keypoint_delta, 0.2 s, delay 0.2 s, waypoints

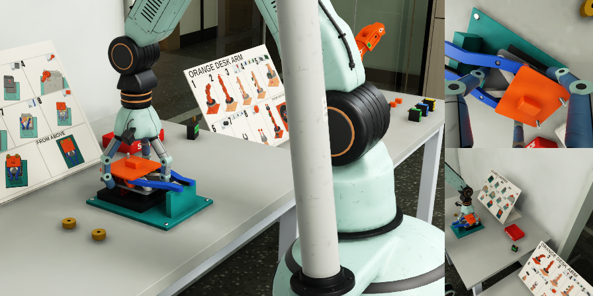R -161 538 1258, 1 100 0, -82 0 57, 107, tips 0 -62 147, 52 29 147, -54 30 147. Base. Camera 1443, 0 35 94, 100 -1 0

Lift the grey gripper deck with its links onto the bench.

R500473499487501512512500492t500513500i481490499m519491500 B500500500
